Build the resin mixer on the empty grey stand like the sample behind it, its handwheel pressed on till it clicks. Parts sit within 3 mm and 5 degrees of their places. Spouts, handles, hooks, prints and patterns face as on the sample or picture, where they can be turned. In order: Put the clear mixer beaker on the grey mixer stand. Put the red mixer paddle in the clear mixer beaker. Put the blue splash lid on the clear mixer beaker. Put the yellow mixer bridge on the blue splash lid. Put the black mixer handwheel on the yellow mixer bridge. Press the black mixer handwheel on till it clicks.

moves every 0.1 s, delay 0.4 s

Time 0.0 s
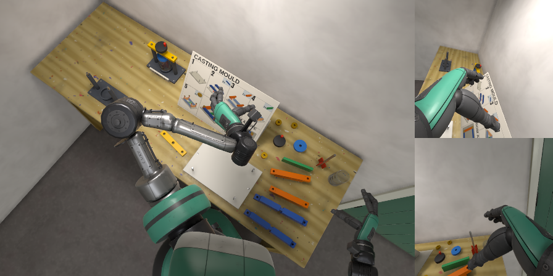C571 R622745272476559577580467550096t515488623i521606624m504606625r487607622l472604602e595751143 L526706349542553574587501450096t515512623i521394624m504394625r487393622l472396602e448674319

hold
Rm500498500
Ri498500500m500481499r500489501l500498501
Ri496500500m500456485r500458494l502476507
Ri495500500m502445462r502437467l506446496
Rm502460457r503451448l507440468
Ri498500500m502484470l505463455
Rm501496488l501490465
Rm500499494l500500486
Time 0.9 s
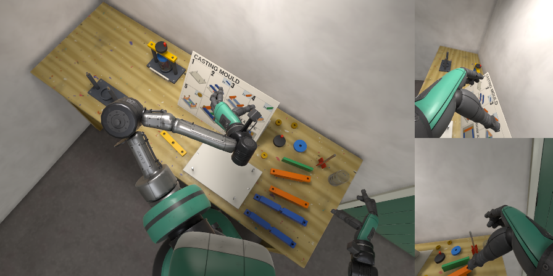C571 R622745272476559577580467550080t515488623i517606624m504560608r488561613l474575609e595751143 L526706349542553574587501450096t515512623i521394624m504394625r487393622l472396602e448674319

Ri500499500m500500495r500500495l500501494
R504501500t500506501i500494501
R509504501499500501500t500511501i500491501
R519510503497500502500t500508502i500488502
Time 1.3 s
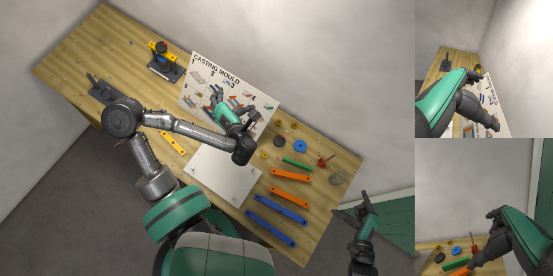C571 R622745272476559577580467550072t515488623i515605624m506543578r490540571l478538563e594751143 L526706349542553574587501450096t515512623i521394624m504394625r487393622l472396602e448674319

R529518505495501504500t500522503i500474501m500500497r500500497l500500498
R537527508494501505500t500504501i500495501m500499500r500500499l501500500
R540535511493501506500t500514500i500490500m500500499r500501498l500500499
R538541513493501506500t500491498i500514499m500500502r500500501l500500501
